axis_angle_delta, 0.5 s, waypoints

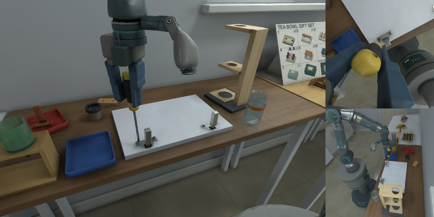R 448 76 163, 0 0 -100, -81 -59 0, 30. Base. Camera 88 210 378, 73 -43 -53, -50 -86 1

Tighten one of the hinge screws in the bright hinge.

position: 0.0 0.0 -0.8; rotation: 0.00 0.00 -1.00 21.7; gripper: 2.0
base: 0.0 0.0 0.0
